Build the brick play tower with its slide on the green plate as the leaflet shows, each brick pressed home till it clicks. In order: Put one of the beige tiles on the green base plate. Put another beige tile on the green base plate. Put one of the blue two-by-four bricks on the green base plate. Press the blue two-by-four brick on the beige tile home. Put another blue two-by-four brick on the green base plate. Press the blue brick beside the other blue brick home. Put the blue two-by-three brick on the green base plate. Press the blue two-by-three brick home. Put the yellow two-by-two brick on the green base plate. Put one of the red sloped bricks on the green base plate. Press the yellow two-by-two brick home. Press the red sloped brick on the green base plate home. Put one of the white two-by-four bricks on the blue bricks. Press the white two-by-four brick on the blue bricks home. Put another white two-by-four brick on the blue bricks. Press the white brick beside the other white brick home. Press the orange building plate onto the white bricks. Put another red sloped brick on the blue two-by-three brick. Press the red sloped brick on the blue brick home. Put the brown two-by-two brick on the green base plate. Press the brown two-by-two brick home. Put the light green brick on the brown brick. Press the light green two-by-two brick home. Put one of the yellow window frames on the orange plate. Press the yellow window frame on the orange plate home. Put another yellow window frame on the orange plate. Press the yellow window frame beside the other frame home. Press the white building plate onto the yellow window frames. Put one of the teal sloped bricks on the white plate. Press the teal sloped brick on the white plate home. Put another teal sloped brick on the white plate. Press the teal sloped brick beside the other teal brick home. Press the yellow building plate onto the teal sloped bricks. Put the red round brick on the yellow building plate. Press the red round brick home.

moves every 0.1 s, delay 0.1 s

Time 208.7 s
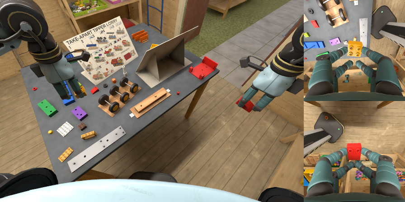C556 R577583306505600494575500567026t518478631i519521631m481508628r481491628e622540248 L433583315493600495556500417027t518522631i519479631m481490628r481511628e377546270 E504556

Rt500506499 Li500517494m500505498r500495498 B444549463
Lt500490497i500516495m500501499r500498499 B444549463
Rt500507498i499489497m500499500r500501500 Lt500491497i500514495m500499500r500501500 B445548464
Lt500492498i500513496m500498501r500502501 B446548465
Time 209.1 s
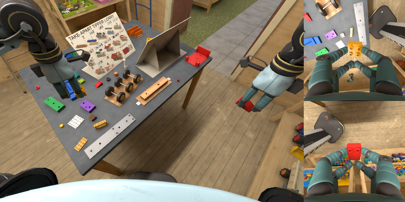C556 R577583306505600494575500567027t518478631i519521631m481511629r481488629e622540249 L433583315493600495556500417026t518522631i519479631m481493627r481507627e377546269 E504556

Li500512496 B447546466
Li500513496 B449545466
B451543468
Rt500506498i499490497m500501500r500499500 B453541469
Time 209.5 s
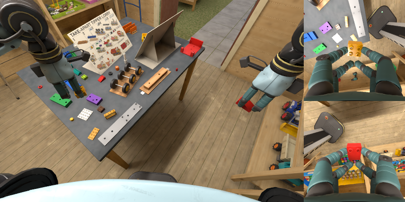C556 R577583306505600494575500567027t518478631i519521631m481510628r481490628e622540249 L433583315493600495556500417027t518522631i519479631m481491628r481508628e378546270 E504556

Rm500502500r500498500 B455539471
Rt500505499r500498501 Li500512496m500499500r500501500 B457537472
Rt500506498i499488496m500499500r500501500 Lt500493498 B460534474
Rt500509498i499485495m500496499r500504499 B463531477
